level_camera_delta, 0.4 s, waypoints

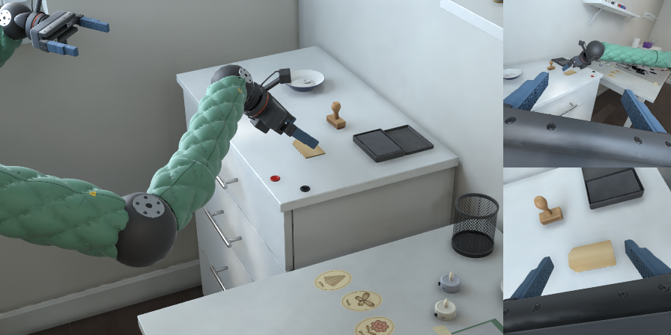R 67 880 1619, 68 68 27, 37 0 -93, 108. L -399 705 1769, 89 7 -45, -45 9 -89, 110. Camera 928, -2 51 86, 100 5 0

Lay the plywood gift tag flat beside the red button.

R509532503 L500500500500500500500
